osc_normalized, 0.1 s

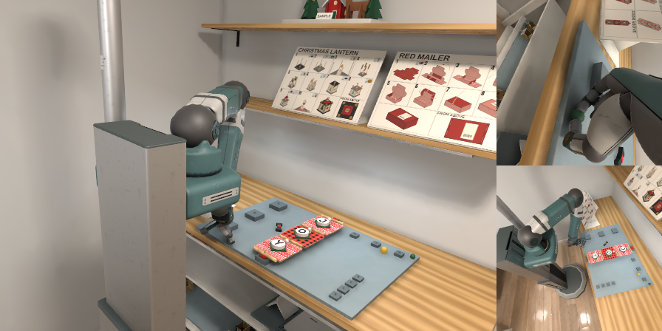R 361 169 893, 36 -24 -90, 45 89 -6, 4, tips 18 32 106, 18 58 108, 7 44 66. Base. Camera -484 -718 1582, 68 66 -30, 71 -70 5

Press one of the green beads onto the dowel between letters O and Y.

[-0.001, 0.001, 0.007, 0.000, 0.000, 0.000, 1.00, 0.000, 0.000, 0.000, 0.000, 0.000, 0.000, 0.000, 0.000, 0.000, 0.000, 0.000, 0.000]
